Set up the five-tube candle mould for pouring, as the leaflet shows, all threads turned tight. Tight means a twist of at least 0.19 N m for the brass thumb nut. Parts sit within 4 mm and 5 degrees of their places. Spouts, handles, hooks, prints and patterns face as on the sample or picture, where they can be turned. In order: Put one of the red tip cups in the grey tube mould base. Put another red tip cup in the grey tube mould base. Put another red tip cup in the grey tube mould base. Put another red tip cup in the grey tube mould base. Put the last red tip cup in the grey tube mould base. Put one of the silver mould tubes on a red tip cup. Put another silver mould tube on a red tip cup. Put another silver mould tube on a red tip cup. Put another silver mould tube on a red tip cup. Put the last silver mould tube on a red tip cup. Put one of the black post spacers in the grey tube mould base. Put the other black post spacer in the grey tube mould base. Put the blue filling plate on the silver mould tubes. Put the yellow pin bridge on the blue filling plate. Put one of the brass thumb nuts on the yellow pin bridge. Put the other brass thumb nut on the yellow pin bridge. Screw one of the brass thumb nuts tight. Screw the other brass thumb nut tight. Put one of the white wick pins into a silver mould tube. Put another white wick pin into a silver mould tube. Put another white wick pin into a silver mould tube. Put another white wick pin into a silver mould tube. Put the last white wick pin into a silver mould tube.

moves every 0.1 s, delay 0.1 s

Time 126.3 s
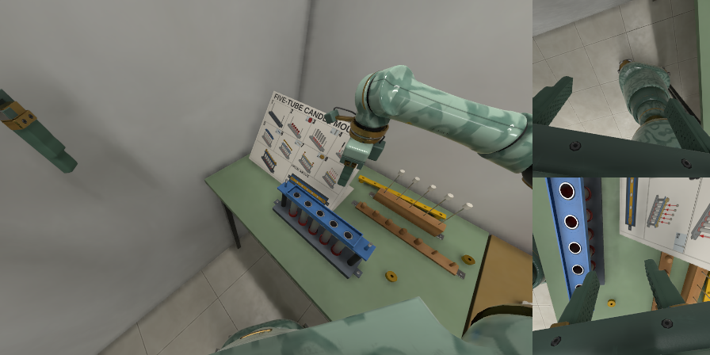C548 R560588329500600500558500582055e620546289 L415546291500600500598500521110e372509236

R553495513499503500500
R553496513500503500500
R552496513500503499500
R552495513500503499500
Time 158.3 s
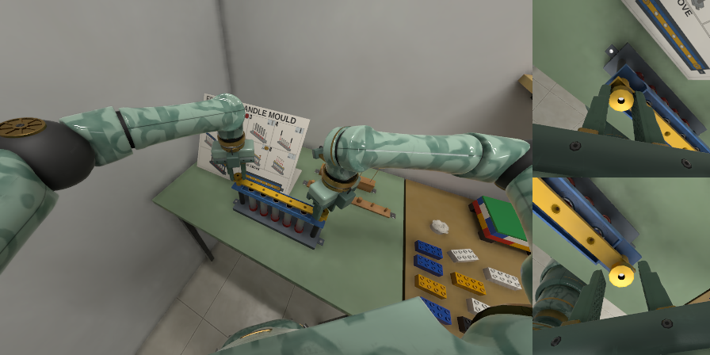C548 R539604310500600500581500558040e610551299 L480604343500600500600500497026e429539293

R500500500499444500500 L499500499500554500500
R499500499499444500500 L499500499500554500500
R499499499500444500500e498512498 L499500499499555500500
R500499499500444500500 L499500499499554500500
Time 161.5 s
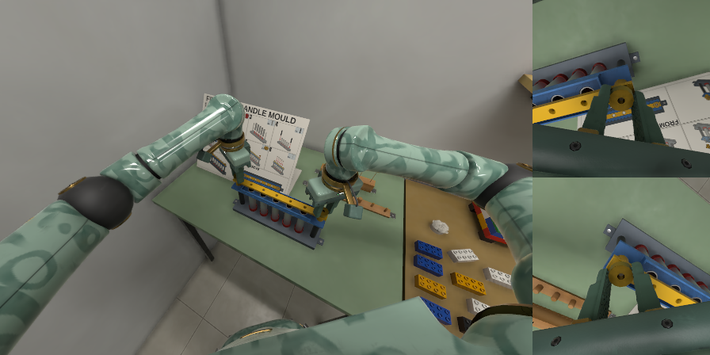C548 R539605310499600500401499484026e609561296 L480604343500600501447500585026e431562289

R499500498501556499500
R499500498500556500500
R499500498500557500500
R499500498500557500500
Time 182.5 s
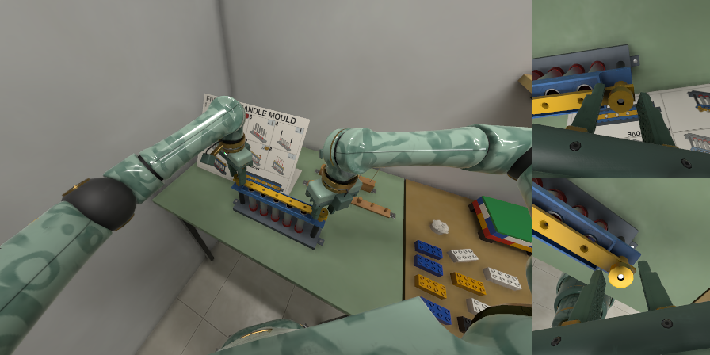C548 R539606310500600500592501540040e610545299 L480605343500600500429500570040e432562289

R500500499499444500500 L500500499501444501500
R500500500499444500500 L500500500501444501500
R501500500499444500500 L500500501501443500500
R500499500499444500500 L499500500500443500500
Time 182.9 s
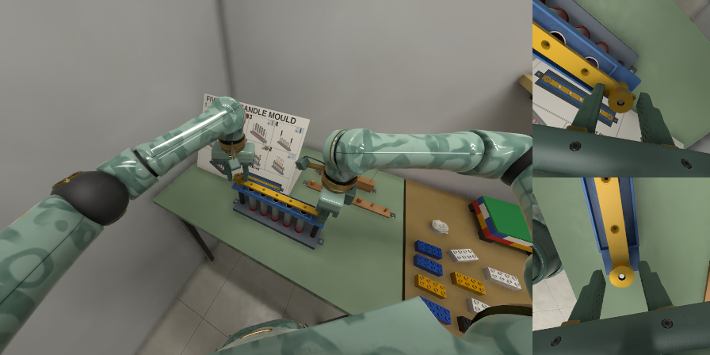C548 R539606310500600500533500594040e610548299 L480605343500600500400500494040e431559290

R500499500499444500500 L499500500500444500500
R499500500499444500500 L500500500500444501500
R500500499500444500500 L500500500500444501500
R500500499500444500500 L501498500501444500500
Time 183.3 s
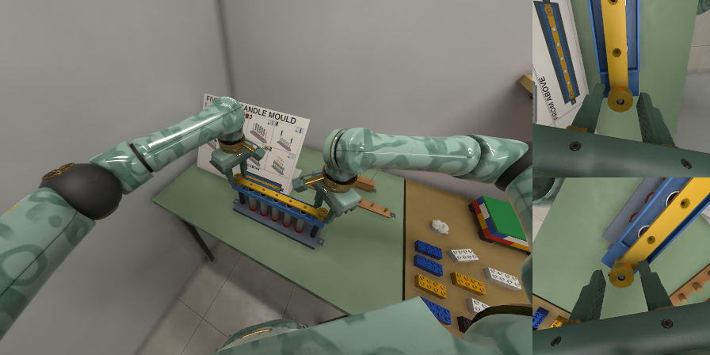C548 R539606310500600499452501588040e610551298 L480606343500600500437500422040e429556291

R500500499500443500500 L500498499501444500500
R499500500499443500500 L500499499500444500500
R500499500499444500500 L500500500500444500500
R500499500499445500500e499512498 L500499500501444501500
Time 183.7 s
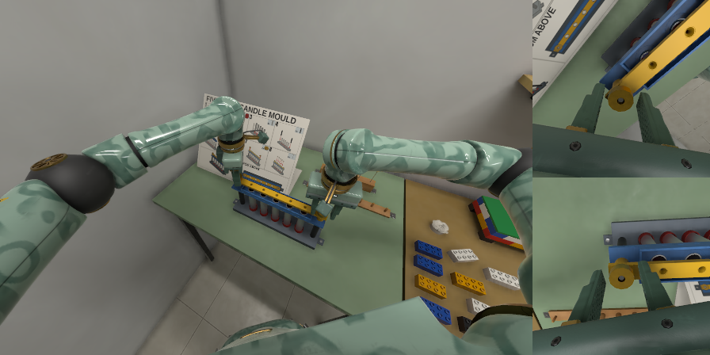C548 R539606310500600500401500513040e610555298 L480606343500600500526500403040e429551292

R500500499499444500500 L500499499500444500500
R500500499500444500500 L500499500500444500500
R500500499500444500500 L500499500500444500500
R500500499499444500500 L501499499501444500500
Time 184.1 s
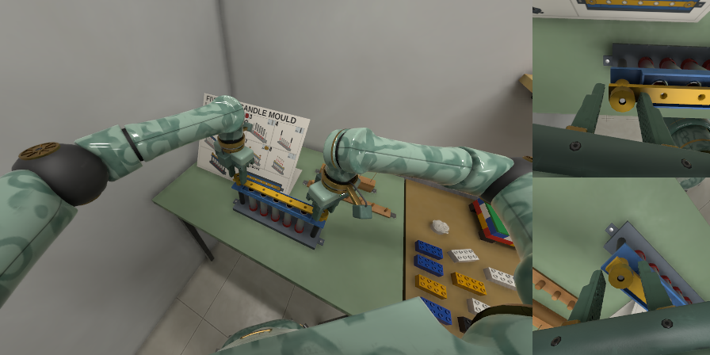C548 R539605310500600500417500444040e609559297 L480605343500600500584500445040e428547292

R500499500499444500500 L501499499501444500500e501485501
R499499500499443500500 L500499500500444500500
R499500499499443500500 L500499500500444500500
R500501499499444500500e497515496 L500500499500444500500
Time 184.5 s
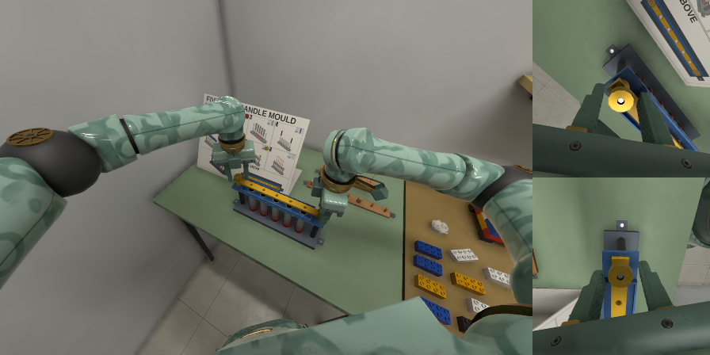C548 R539606310500600500486500401040e608563296 L480606343500600500597500525040e429542293

R500500500500452500481 L500499499501451500482
R500499499500490500500 L500499499500490500500
R500499499501532500500 L500499500500532500500
R500499499501553500500 L500500499500553500500
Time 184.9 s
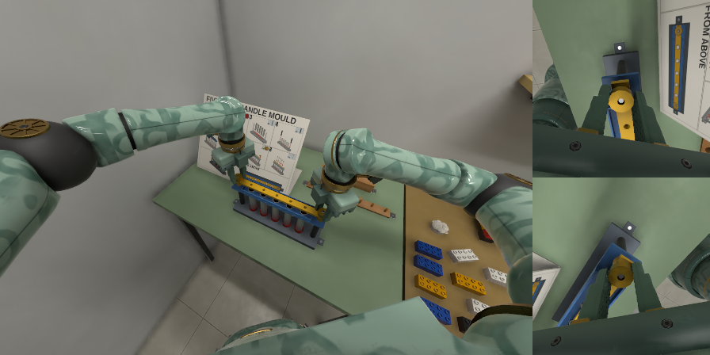C548 R539606310500600500524500403027e607567295 L480606343500600500581500559027e429539293

R500499499501557500500 L500500499500557500494
R500499498501558500500 L500500499499557500500
R501499498501557500500e503491502 L500500499499556500500
R501499498501557500500 L500500499499556500500
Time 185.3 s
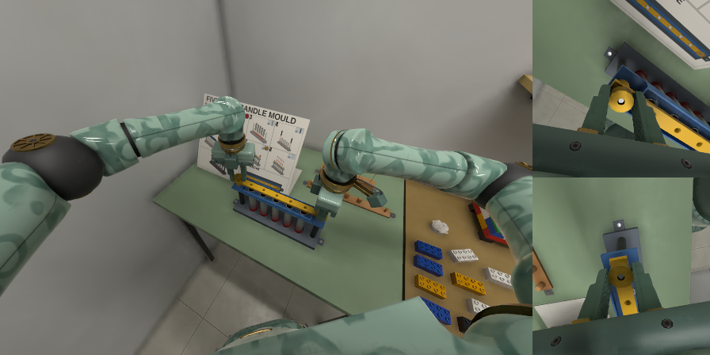C548 R539606310500600500436500423027e609561296 L480606343499600500595501470027e428545292

R500499498501557500500 L499500499499556500500
R500499498501557500500 L499500499499556499500
R500499498500557500500 L499500499499556499500
R500499498500557500500 L499500499500556499500
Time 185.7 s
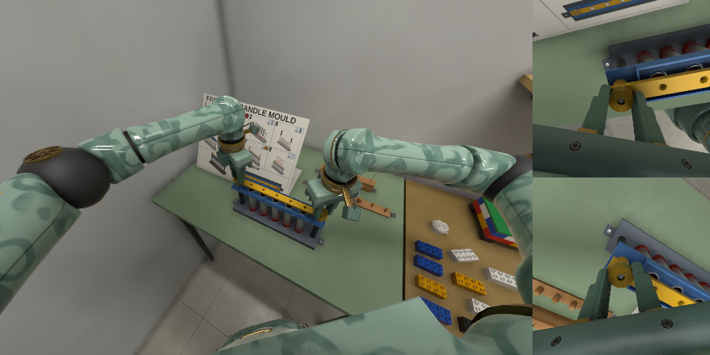C548 R539606310500600500401500485026e609557297 L480605343500600500551500414027e428549292

R500499498500556500500 L499500499500556500500
R500499498501557500500 L499500499500556500500
R500499498501557500500 L499501499499556500500
R500499498500557500500 L499501499499556500500
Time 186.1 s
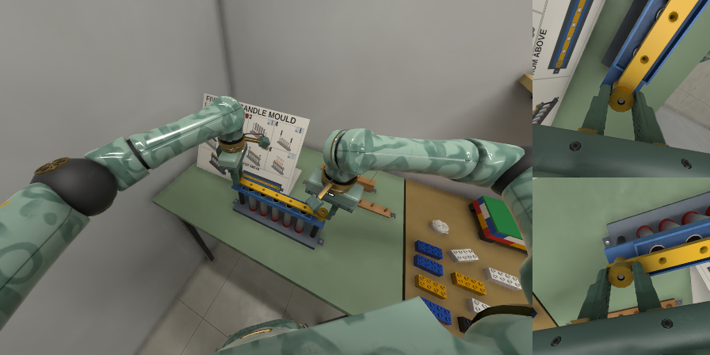C548 R539606310500600501429499571026e610552298 L480605343500600500461500408027e429554291

R500499498500557500500e500494501 L499501499499556500500
R500498499501557500500 L499501499500556500500
R500499499501555500500 L499501499500554500500
R500499499500500500500 L500499499500500500500
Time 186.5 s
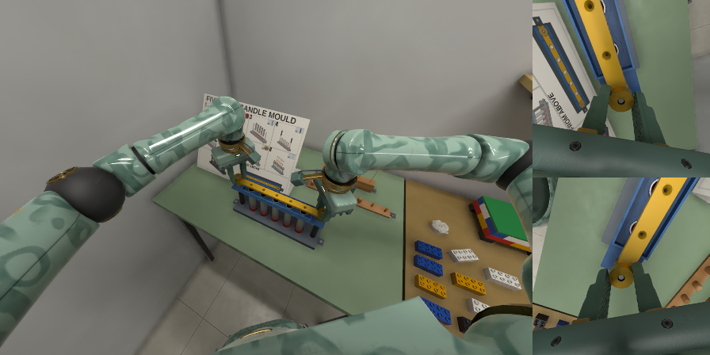C548 R539606310500600501494499600027e610550299 L480605343500600500410500456027e430557290

hold
hold
hold
hold
L500499499500503500500
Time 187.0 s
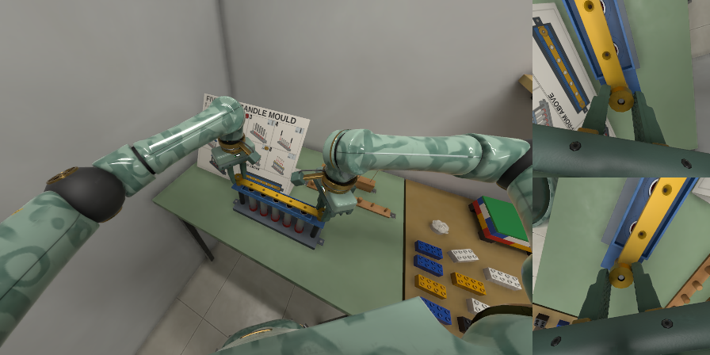C548 R539606310500600500484500599026e610550299 L480605343500600500415500448026e430557290

L500499499500522500500
L500500499500542500500
L500500499500540500500
L500500499500527500500
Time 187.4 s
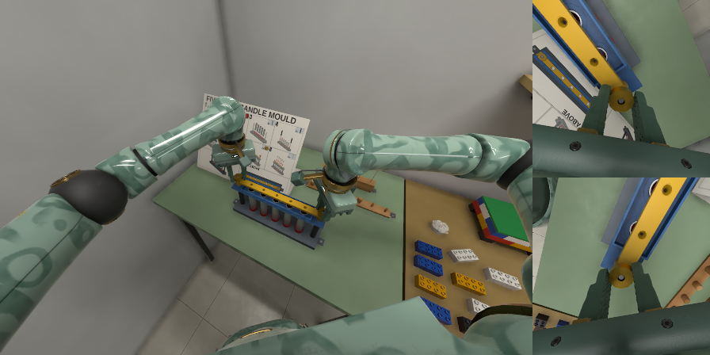C548 R539606310500600500484500599026e610550299 L480605343500600500401500489027e431559290

L500500499500520500500
L500499499500496500500
hold
hold
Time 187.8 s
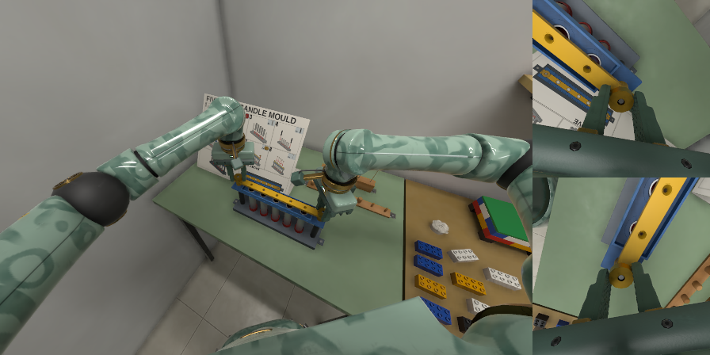C548 R539606310500600500484500599026e610550299 L480605343500600500400500494026e431560290

hold
hold
R500499499500508500490 L500499500500508500490
R500499499500516500500 L500499500500516500500
R500499499500520500500 L500499500500520500500
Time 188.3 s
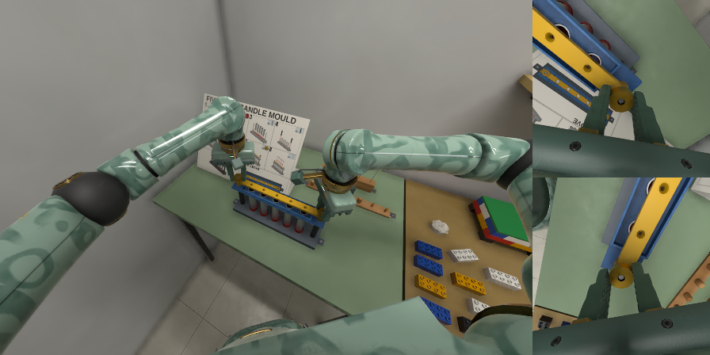C548 R539606310500600500490500600026e610550299 L480605343500600500400500500026e431559290

R500499499500522500500 L500499499500521500500
R500499499501522500500 L500499499500521500500
R500500499501520500500 L500499499500520500500
R500500499500513500500 L500500499500513500500
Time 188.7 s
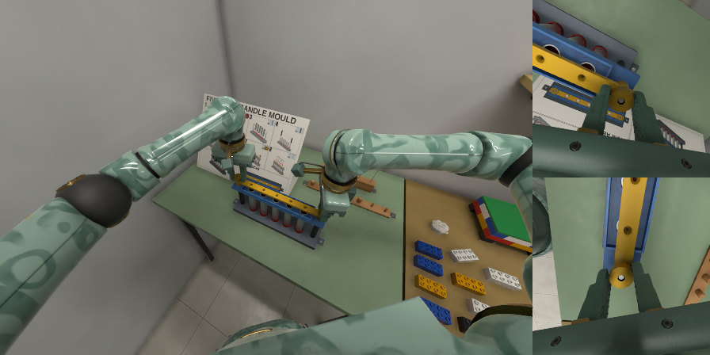C548 R539606310500600501522499597026e610548299 L480605343500600500405500531027e431561290

hold
hold
R500499499500507500500 L500500499500501500500
R500499499500513500500
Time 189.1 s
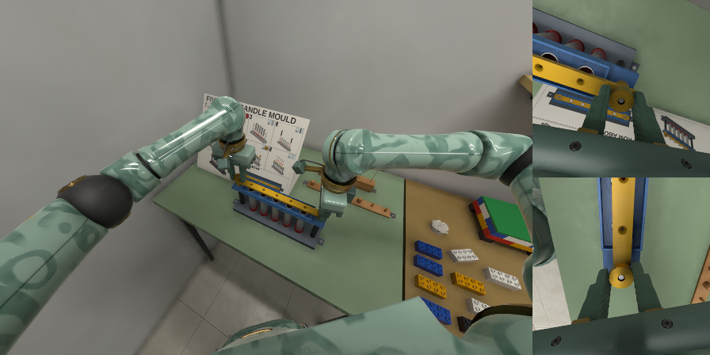C548 R539606310500600500528500596026e610548299 L480605343500600500406500535026e431561290

R500499499501510500500
hold
hold
R500500499500506501500
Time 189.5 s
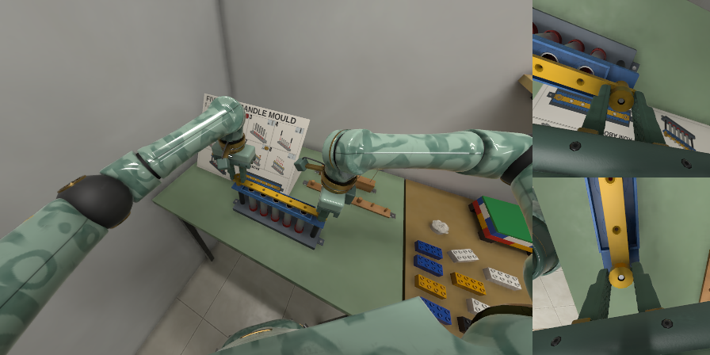C548 R539606310500600500538500592026e610548299 L480605343500600500406500535026e431561290

R500500499500511501500
R500499499500514500500
R500499499500514500500
R500499499501510500500
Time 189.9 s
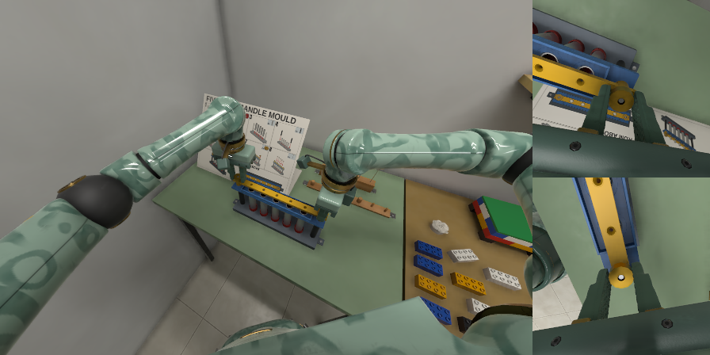C548 R539606310500600500551500586026e610547299 L480605343500600500406500535026e431561290

hold
hold
L500500499500510500500
L500500499500518500500
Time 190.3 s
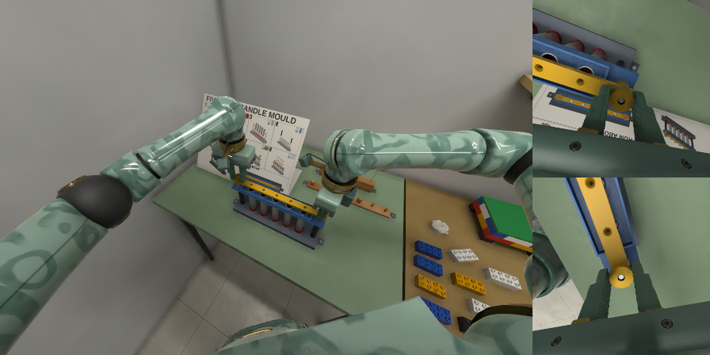C548 R539606310499600500555500583026e610547299 L480605343500600500408500540027e431561290

L500500499500514500500
L500500499500506500500
hold
hold
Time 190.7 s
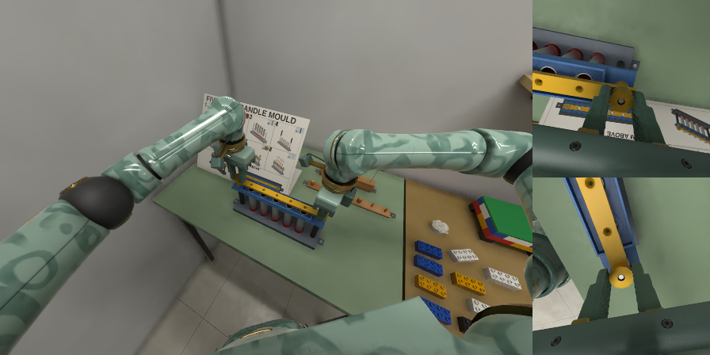C548 R539606310499600501556500583026e610547299 L480605343500600500414500551026e432562289

L500500499500511500500
L500500499500520500500
L500499499500515500500
L500499499500506500500
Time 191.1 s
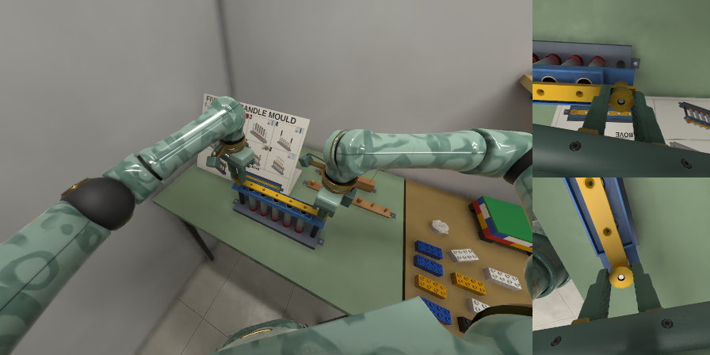C548 R539606310499600501556500583026e610547299 L480605343500600500423500564026e432562289

hold
hold
R500500499500500500510 L500499499500502500510
R500500499500500500509 L500499499500502500509
hold
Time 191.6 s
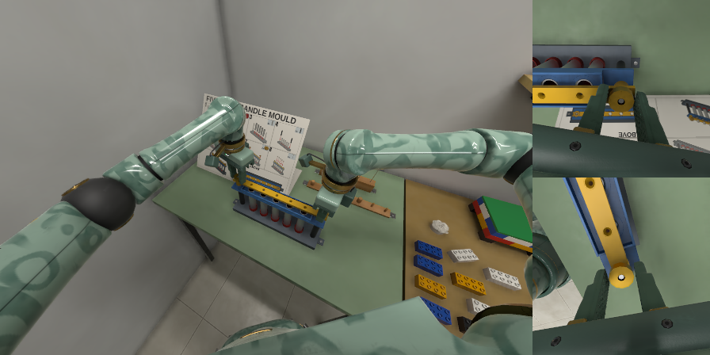C548 R539606310499600500556500583036e610547299 L480605343500600500425500566035e432562289

R500499500
R500494500 L500495500
R500486500 L500487500
R505480508500503500500 L494477495
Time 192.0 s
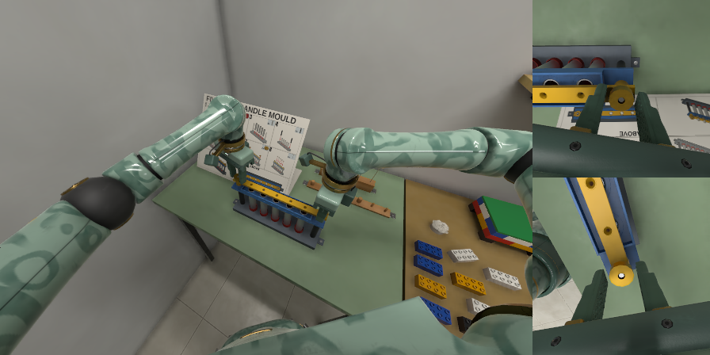C548 R539604310499600500556500583035e610546299 L480604343500600500426500567035e432562289

R512480522500507500500 L484471486
R518485535500510500494 L474471478
R523492543500512499500 L466474472
R526497547500513499500 L462476469500500500500
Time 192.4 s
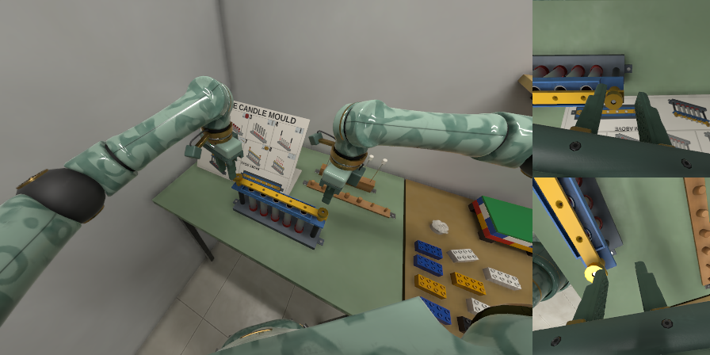C548 R545597321499600500565500576029e613542297 L472593336500600501426499567035e422557289

R526498547500514500500 L461478468
R526499547500514500500 L461478467
R527499548501514499500 L461477467
R527500548501514499500 L461478467
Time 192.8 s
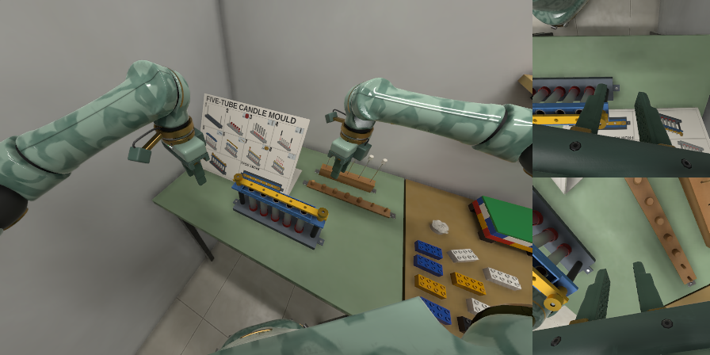C548 R558596344500600499581501559029e612542298 L453582321500600502426499567035e397548279

R526500548501514499500 L461478467
R525501547501514500500 L461478467
R525501547501513500500 L461478467
R523501543501512499500 L461480467
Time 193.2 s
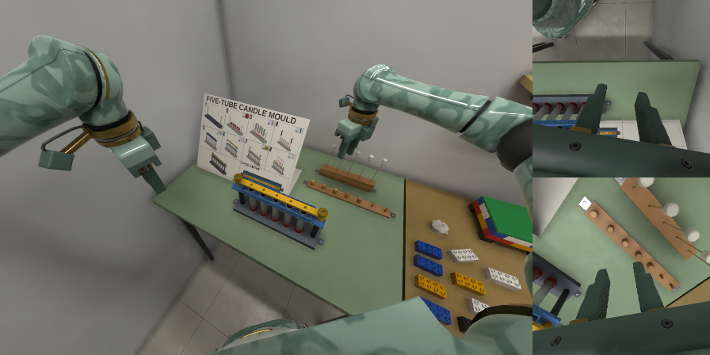C548 R567597362499600499590501544029e608542301 L439574309500600501426499567035e385542269

R520501537501511499500 L461483467e470484457
R515501528501508499500 L463487469
R510501519501505499500 L468491472
R505501511501503499500 L475495478
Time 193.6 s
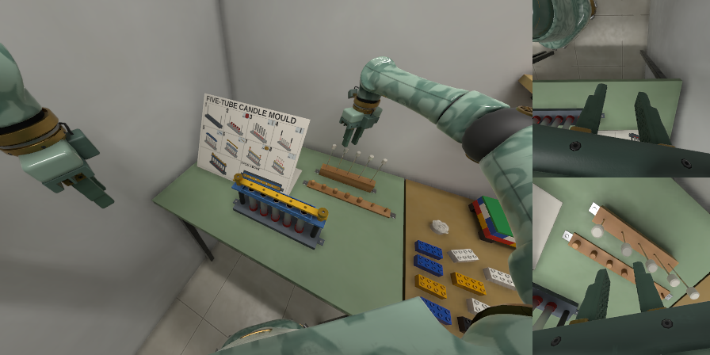C548 R576597377500600499595501530029e597543309 L421568295500600501426499567035e370535248

R502500505 L483498485
L490500491
R500500500501500500500
hold
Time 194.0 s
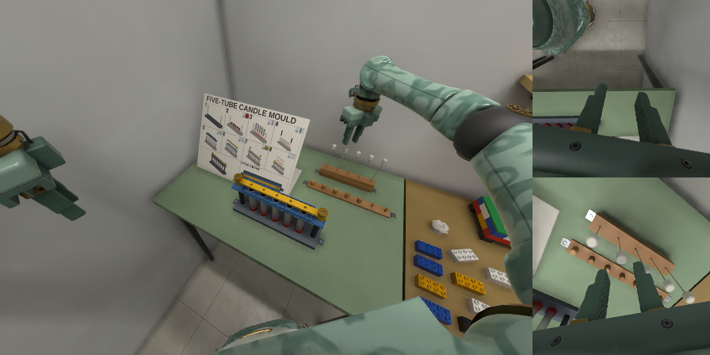C548 R576597379500600500596500529029e595543309 L416567291500600500426500567035e368536242

hold
hold
hold
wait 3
R499506500
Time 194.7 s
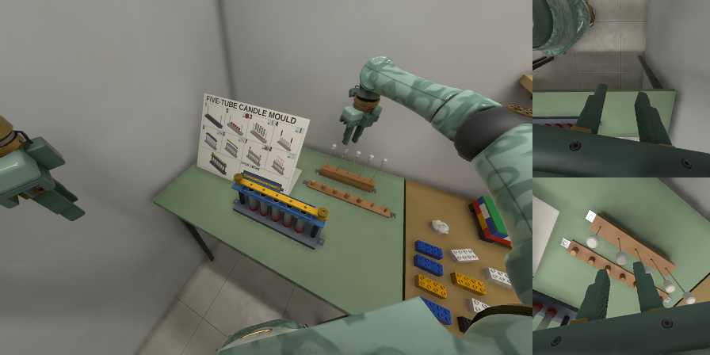C548 R576597379500600500596500529029e596543309 L416567291500600500426500567035e368535242

R499512501
R499518501
R500520501
R500517500
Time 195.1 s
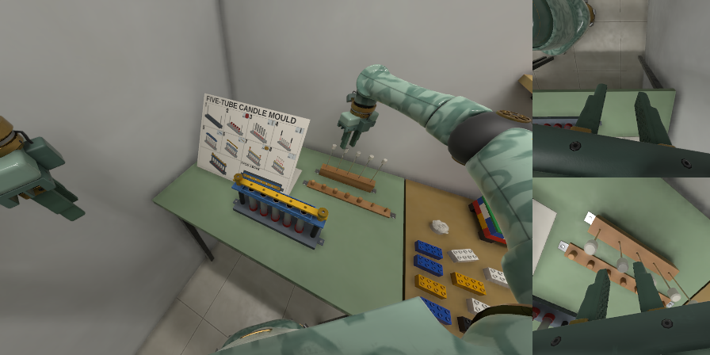C548 R576603379500600500596500529029e595545309 L416567291500600500426500567035e368535242

R500511500
R500505499
R500501499
hold
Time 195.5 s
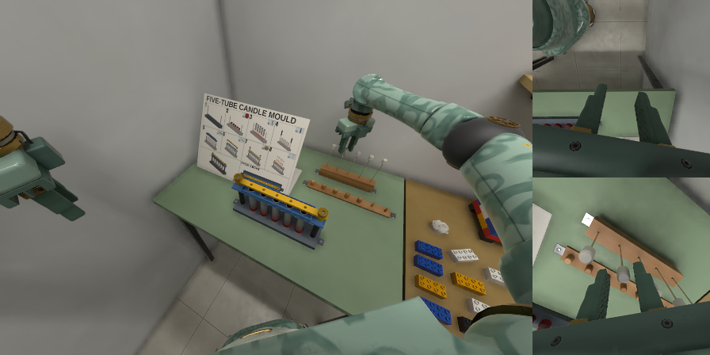C548 R576608379500600500596500529029e594548310 L416567291500600500426500567035e368535242

R500499500500500500481
hold
hold
hold
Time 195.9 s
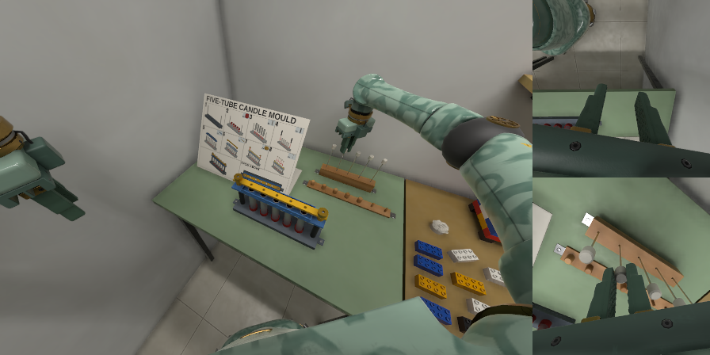C548 R576608379500600500596500529013e594548310 L416567291500600500426500567035e368535242

R501498499
R501490499
R500480499
R497467499
R492459496
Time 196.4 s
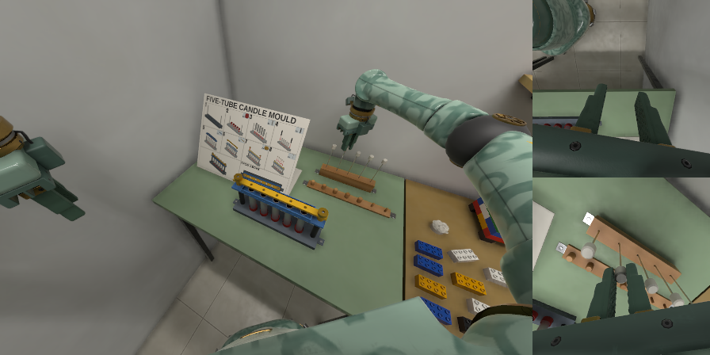C548 R576604379500600500596500529013e595546309 L416567291500600500426500567035e368535242

R478463487
R465473478
R458480474
R455482474
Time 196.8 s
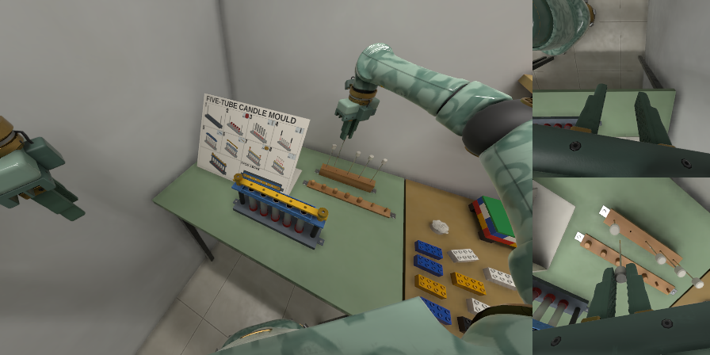C548 R565588373500600501596500529013e597538308 L416567291500600500426500567035e368535242

R454483474
R454483473500500500500
R454482473
R454482473
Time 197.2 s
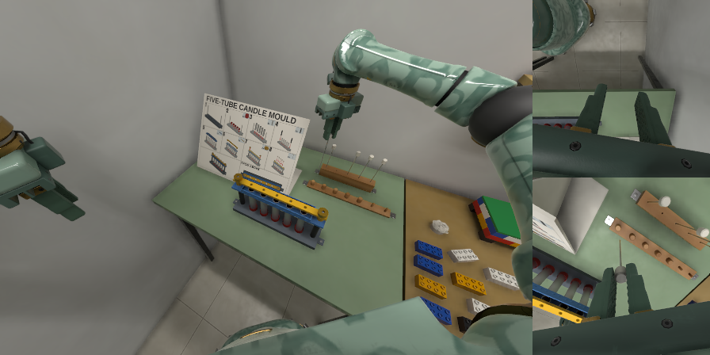C548 R548581363500600501596499529013e595534309 L416567291500600500426500567035e368535242

R454483473
R454483473
R454483473
R455483473
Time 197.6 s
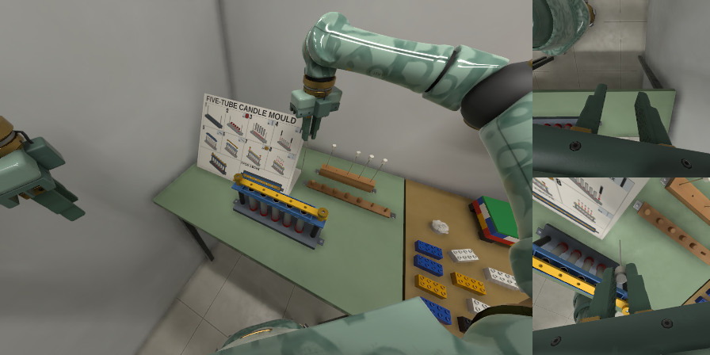C548 R528574352501600500596499529013e588527312 L416567291500600500426500567035e368535242

R455485473500500501500
R456487474
R461492477
R467495480
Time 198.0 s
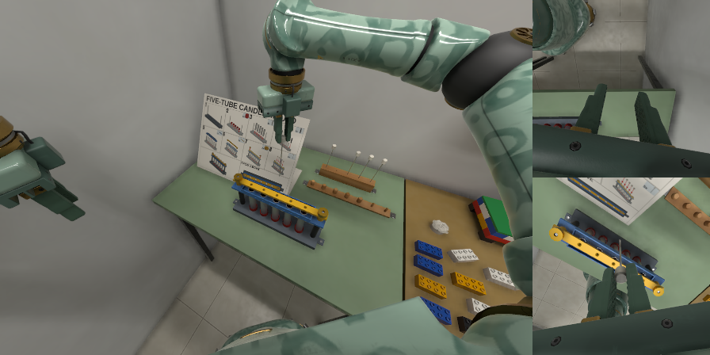C548 R507567339500600500596500529013e572519314 L416567291500600500426500567035e368535242

R477498486
R486499491 L500499499
R493500495
hold
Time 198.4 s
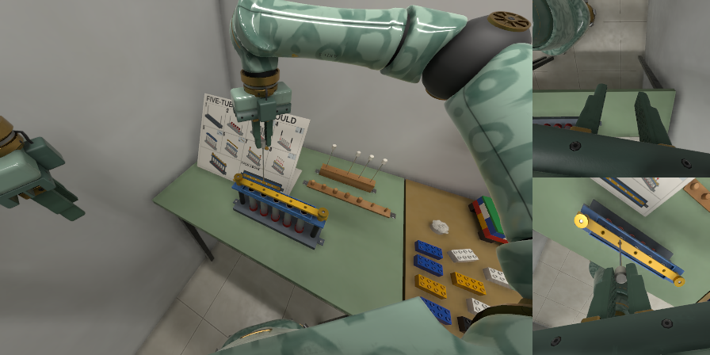C548 R498566334500600500596500529013e567517315 L416567291500600500426500567035e368535242

hold
hold
R502505496501500499500
R503511493501500498500
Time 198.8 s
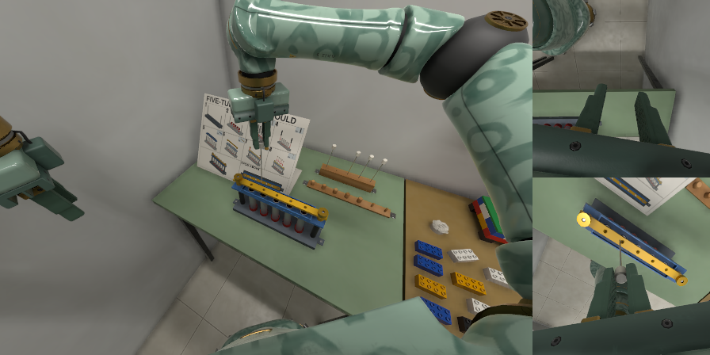C548 R498567333500600500596500529013e567517315 L416567291500600500426500567035e368535242

R502513494500500498500
R501513497
R500514499
R501518499
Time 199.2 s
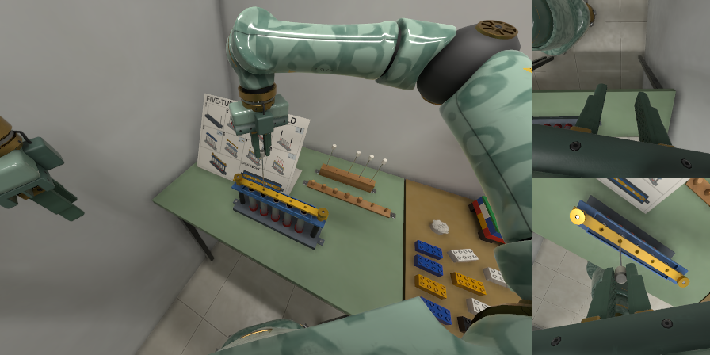C548 R498573332502600500596498529013e567519315 L416567291500600500426500567035e368535242

R501526499
R501535500
R501540500
R500540500e501530503
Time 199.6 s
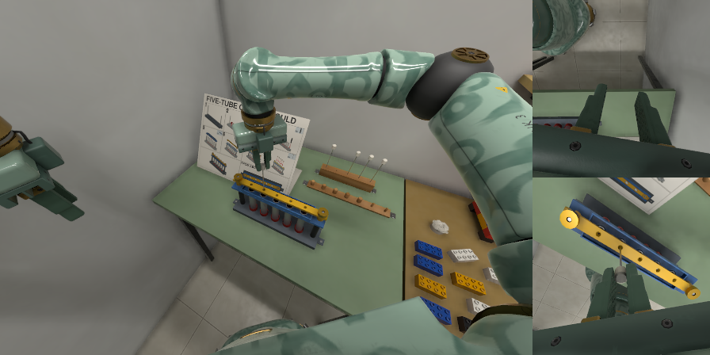C548 R499585332502600500596498529013e568526317 L416567291500600500426500567035e368535242

R500537500
R501532500
R501525500
R500518500
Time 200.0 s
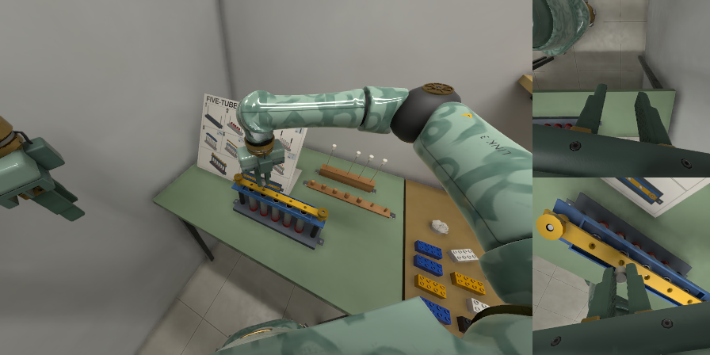C548 R499601332502600500596498529013e568538318 L416567291500600500426500567035e368536242

R500512499
R500509499
R500505500
R500502500
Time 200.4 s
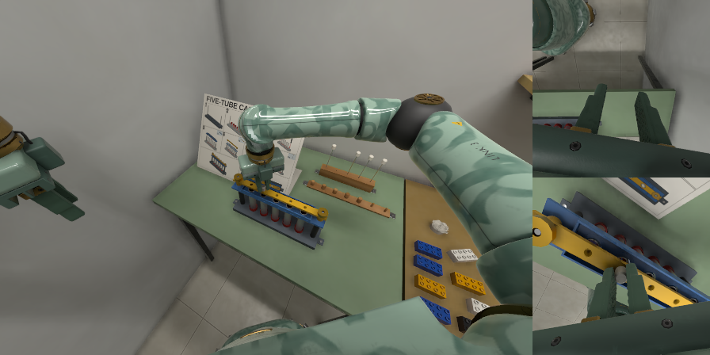C548 R499606332502600500596498529013e567542318 L416567291500600500426500567035e368536242

L500500500
hold
R500500500
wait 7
R500500500500500500510
